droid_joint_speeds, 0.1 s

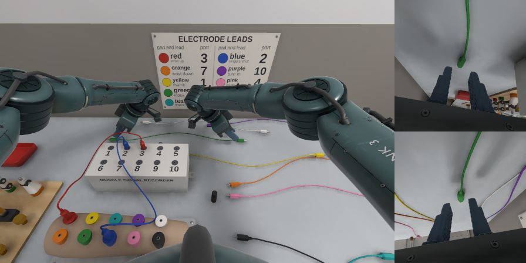R joints 90 -3 -120 48 81 -94 -48, 584 -129 47, 10 -62 -77, 98 17 -1, 28. L joints 93 14 -125 53 82 -90 -50, 595 289 50, 0 65 -76, -100 1 1, 28. Torso joints 329. Base. Head 0 42. Camera 113 0 483, 74 0 -67, 0 -100 0

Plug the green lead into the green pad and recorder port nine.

[-0.06, 0.13, -0.03, 0.05, -0.07, 0.10, -0.01, 0.78, -0.09, 0.07, -0.02, 0.00, -0.07, 0.10, 0.01, 0.80, 0.000, 0.000, 0.000, 0.00, 0.00, 0.00]
